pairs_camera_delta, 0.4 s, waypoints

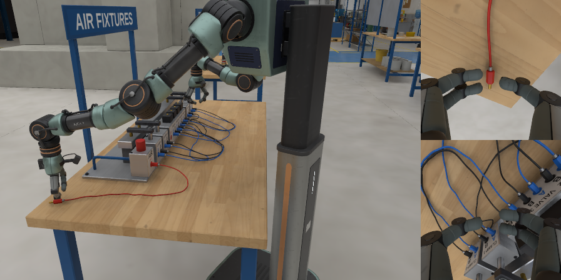R -69 -192 1728, 1 93 37, -84 21 -50, 23, tips 0 -21 129, 12 19 131, -12 19 131. L -500 181 1092, 1 93 37, 28 35 -89, 22, tips 0 20 130, 12 -19 130, -12 -19 131. Base. Camera 584, -1 -93 -37

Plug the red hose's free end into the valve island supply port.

R: position x=+0 y=+0 z=+0 rotation rx=+0.0 ry=+0.0 rz=-0.1 grip=+1 thumb thumb_x=+0 thumb_y=+0 thumb_z=+0 index index_x=+0 index_y=+0 index_z=+0 middle middle_x=+0 middle_y=+1 middle_z=+0 | L: position x=-2 y=+29 z=+13 rotation rx=+0.0 ry=+0.5 rz=+0.1 grip=+1 thumb thumb_x=+0 thumb_y=+1 thumb_z=+0 index index_x=+0 index_y=+0 index_z=+0 middle middle_x=+0 middle_y=+0 middle_z=+0 | base forward=+0 left=+0 turn_left=+0.0
